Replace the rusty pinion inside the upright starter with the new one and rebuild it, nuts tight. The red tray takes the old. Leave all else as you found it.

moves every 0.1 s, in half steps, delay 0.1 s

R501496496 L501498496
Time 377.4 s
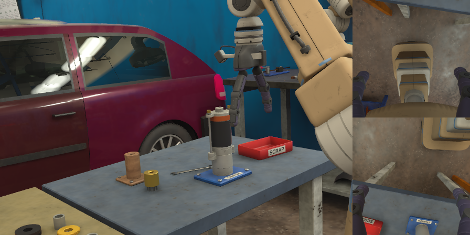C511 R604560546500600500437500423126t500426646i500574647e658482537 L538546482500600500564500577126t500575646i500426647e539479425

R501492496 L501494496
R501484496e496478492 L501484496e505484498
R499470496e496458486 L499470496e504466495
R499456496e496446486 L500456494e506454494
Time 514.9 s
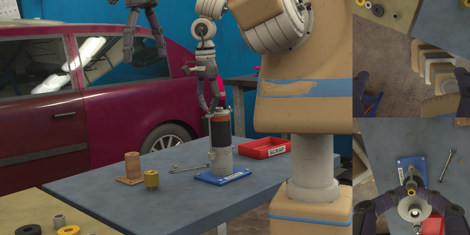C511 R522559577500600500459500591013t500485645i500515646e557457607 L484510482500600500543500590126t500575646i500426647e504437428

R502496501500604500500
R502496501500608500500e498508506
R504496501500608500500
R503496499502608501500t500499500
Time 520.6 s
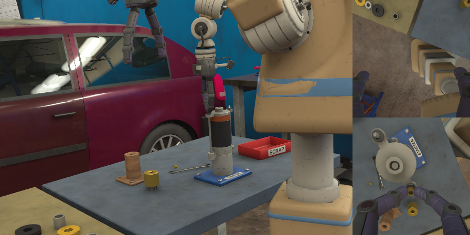C511 R521558577500600500515500401006t500488646i500511646e555464612 L484510482500600500543500590126t500575646i500426647e504437428

hold
R504484501
R504470501
R509462505500498500500e520474498
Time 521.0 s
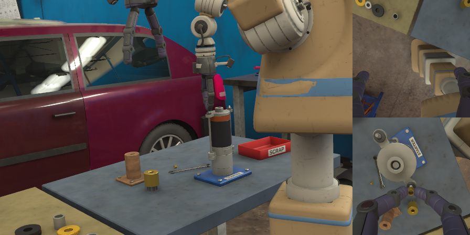C511 R522555577500600500515500401006t500488646i500511646e557462613 L484510482500600500543500590126t500575646i500426647e504437428

R516460514500496500500
R529466532500494500500
R542480549500490500500
R557492567500484500500
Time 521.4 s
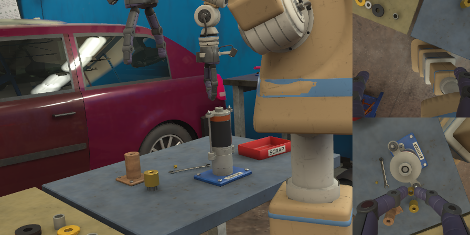C511 R527549584499600500520500402006t500488646i500511646e566458617 L484510482500600500543500590126t500575646i500426647e504437428

R567500579501482498500
R572508583501480498500
R569520580501480498500e580526550
R556550562502480501500e554538538
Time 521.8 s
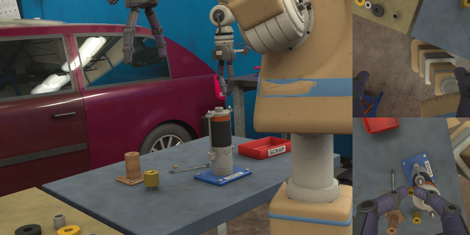C511 R541551601500600499534499406006t500488646i500511646e584462630 L484510482500600500543500590126t500575646i500426647e504437428

R543578547502480501500t500507497i500491497
R529596532503482499500
R520604520503482499500e485576524
R516608514502480501500e489592526
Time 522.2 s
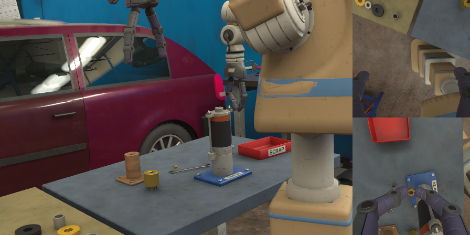C511 R549574610501600500548499413006t500488645i500511647e587476637 L484510482500600500543500590126t500575646i500426647e504438428

R514604514501480503500e495590520
R516606514501482503500e498588512
R514604514502482501500e501586509 Le501500504
R512594513500484500500e505578504
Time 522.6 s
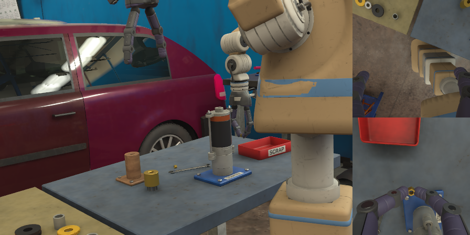C511 R552595613501600500559499419006t500488645i500511647e586496640 L484510482500600500543500590126t500575646i500426647e504438428

R507580509499486502500e502554501
R505560504501490503500
R502536501
R501516498
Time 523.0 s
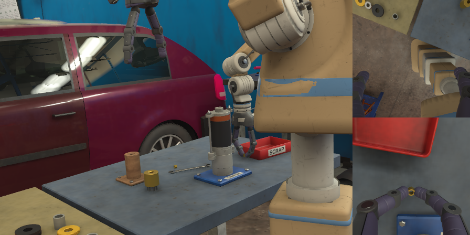C511 R553609614501600500565499424006t500488645i500511647e586504640 L484510482500600500543500590126t500575646i500426647e504437428

hold
R501498498
hold
R501498498
R501506498
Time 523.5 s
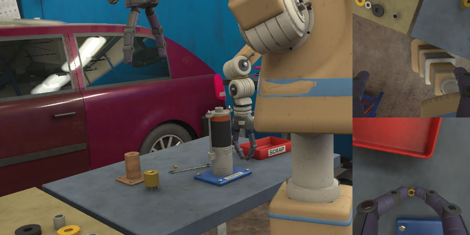C511 R553610614500600500565500424006t500488645i500511647e586505639 L484510482500600500543500590126t500575646i500426647e504437428

R501514498
R501514496
R501508498
hold
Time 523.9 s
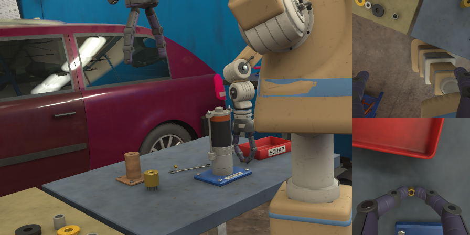C511 R553613614500600500565500424006t500488645i500511647e585507639 L484510482500600500543500590126t500575646i500426647e504437428

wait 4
R501498496
hold
hold
R501498498
hold
hold
Rt500503499i500495498
Rt500499500i500499500
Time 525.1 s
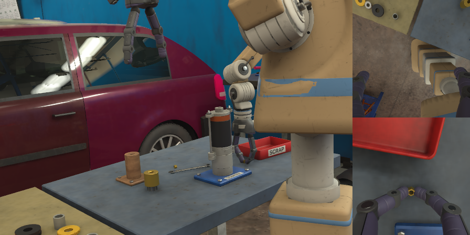C511 R553613614500600500565500424006t500488645i500511647e585507639 L484510482500600500543500590126t500575646i500426647e504437428

Rt500498500i500502500
Rt500496500i500505500
Rt500494500i500508500
R501498498i500508500
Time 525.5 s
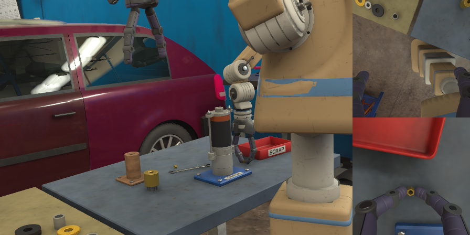C511 R552613614500600500565500424012t500485646i500513646e585507639 L484510482500600500543500590126t500575646i500426647e504437428

Rt500495500i500507500
Ri500506500
Rt500497501
Rt500501500i500499500
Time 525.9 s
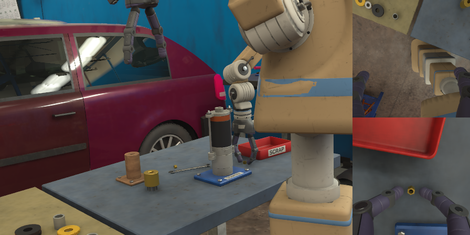C511 R552613614500600500565500424025t500479646i500521646e585507639 L484510482500600500543500590126t500575646i500426647e504437428

Rt500505499i500492498
Rt500507498i500488497
hold
R501494498t500497501i500504502
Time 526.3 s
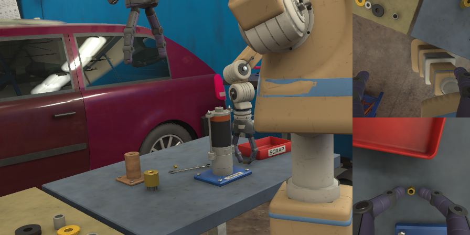C511 R552613614500600500565500424010t500485644i500512644e585507639 L484510482500600500543500590126t500575646i500426647e504437428

R501490498i500507503
R501486498
R501486498
R503488499
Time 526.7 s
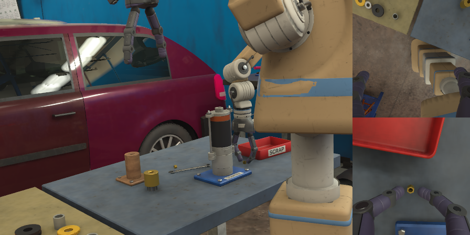C511 R552611614500600500565500424021t500481646i500518647e585506639 L484510482500600500543500590126t500575646i500426647e504437428

hold
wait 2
Rt500497501i500503501
Rt500487504i500516504
Rt500464505i500530504
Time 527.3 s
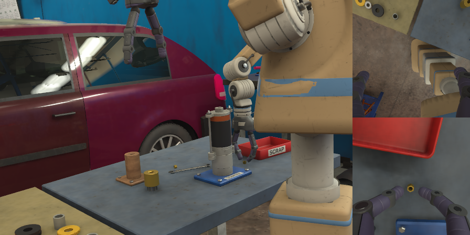C511 R553611614500600500565500424030t500476647i500523648e586506639 L484510482500600500543500590126t500575646i500426647e504437428

Rt500456501i500541501
Rt500464497i500539497
Rt500480495i500528495
Rt500490497
